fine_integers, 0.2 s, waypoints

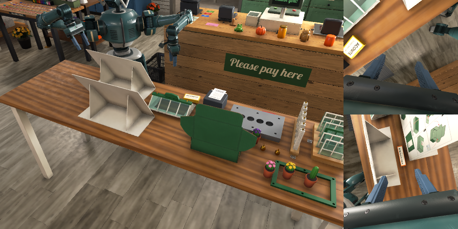R 454 -269 339, 27 31 -91, 74 -67 -1, 63. L 505 269 182, 0 0 -100, -100 -2 0, 69. Base. Camera 1995 -169 960, -76 22 -62, 28 96 0
45445,-26861,33902,-26638,-11800,-5608,6332,50527,26946,18227,-22432,21957,22,6898,0,0,0

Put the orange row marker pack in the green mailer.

46298,-26815,33745,-26637,-11801,-5606,6332,50516,26925,18243,-22431,21957,22,6898,0,0,0
